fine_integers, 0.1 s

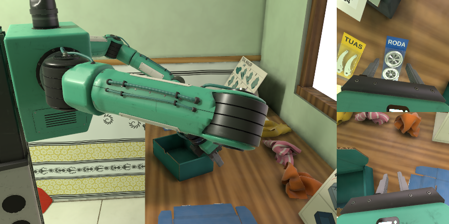R 515 -220 129, 54 3 -84, 7 -100 1, 28. L 621 329 21, -1 0 -100, -14 -99 0, 78. Base. Camera 16 -983 674, 36 85 -38, 92 -40 -1
51509,-21983,12891,-30021,-1021,-8832,2766,62150,32870,2119,31310,-2259,-85,7756,0,0,0

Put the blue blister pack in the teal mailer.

51486,-21984,12898,-30016,-1018,-8839,2766,62109,32921,1433,31315,-2254,-53,7756,-3,8,0
